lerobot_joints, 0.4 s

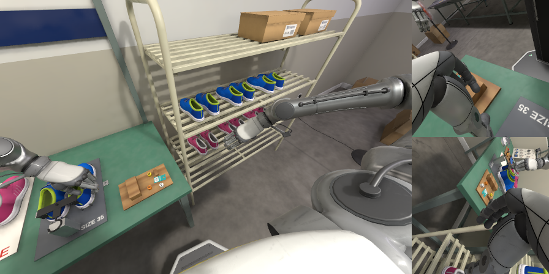R joints 64 102 -82 138 116 -26 -79, 464 -316 157, 44 8 -90, -16 99 1, 70, tips 12 8 134, 25 94 136, 6 94 136, -11 94 131. L joints 53 78 -58 114 125 -70 -69, 477 293 123, -10 -2 -99, 31 95 -5, 23, tips 15 -23 122, 17 -78 123, 7 -47 80, -11 -44 71. Torso joints 723. Base. Camera 129 -30 623, 65 -26 -72, -38 -93 0
{"right_j1.pos": 64.3, "right_j2.pos": 101.9, "right_j3.pos": -82.0, "right_j4.pos": 137.6, "right_j5.pos": 115.6, "right_j6.pos": -26.0, "right_j7.pos": -79.1, "right_grip.pos": 67, "right_thumb_x.pos": 11.6, "right_thumb_y.pos": 7.8, "right_thumb_z.pos": 134.0, "right_index_x.pos": 24.7, "right_index_y.pos": 93.7, "right_index_z.pos": 135.7, "right_middle_x.pos": 6.3, "right_middle_y.pos": 94.1, "right_middle_z.pos": 135.5, "right_ring_x.pos": -11.0, "right_ring_y.pos": 94.5, "right_ring_z.pos": 131.5, "left_j1.pos": 52.9, "left_j2.pos": 77.9, "left_j3.pos": -58.1, "left_j4.pos": 114.0, "left_j5.pos": 124.6, "left_j6.pos": -69.7, "left_j7.pos": -68.9, "left_grip.pos": 22, "left_thumb_x.pos": 15.2, "left_thumb_y.pos": -23.2, "left_thumb_z.pos": 122.2, "left_index_x.pos": 17.3, "left_index_y.pos": -77.9, "left_index_z.pos": 123.4, "left_middle_x.pos": 6.8, "left_middle_y.pos": -46.9, "left_middle_z.pos": 80.1, "left_ring_x.pos": -10.7, "left_ring_y.pos": -43.8, "left_ring_z.pos": 71.3, "t1.pos": 722.9, "forward.pos": 0.0, "left.pos": 0.0, "turn_left.pos": 0.0}

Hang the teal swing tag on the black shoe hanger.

{"right_j1.pos": 64.3, "right_j2.pos": 101.9, "right_j3.pos": -81.9, "right_j4.pos": 137.6, "right_j5.pos": 115.8, "right_j6.pos": -26.0, "right_j7.pos": -79.2, "right_grip.pos": 67, "right_thumb_x.pos": 11.7, "right_thumb_y.pos": 7.9, "right_thumb_z.pos": 134.1, "right_index_x.pos": 24.6, "right_index_y.pos": 93.6, "right_index_z.pos": 135.7, "right_middle_x.pos": 6.1, "right_middle_y.pos": 94.1, "right_middle_z.pos": 135.5, "right_ring_x.pos": -11.0, "right_ring_y.pos": 94.3, "right_ring_z.pos": 131.5, "left_j1.pos": 59.1, "left_j2.pos": 65.8, "left_j3.pos": -61.2, "left_j4.pos": 111.6, "left_j5.pos": 121.9, "left_j6.pos": -78.4, "left_j7.pos": -72.6, "left_grip.pos": 22, "left_thumb_x.pos": 15.6, "left_thumb_y.pos": -22.9, "left_thumb_z.pos": 122.3, "left_index_x.pos": 17.3, "left_index_y.pos": -77.9, "left_index_z.pos": 123.4, "left_middle_x.pos": 6.9, "left_middle_y.pos": -46.9, "left_middle_z.pos": 80.3, "left_ring_x.pos": -10.6, "left_ring_y.pos": -43.8, "left_ring_z.pos": 71.4, "t1.pos": 722.6, "forward.pos": 0.0, "left.pos": 0.2, "turn_left.pos": 0.0}
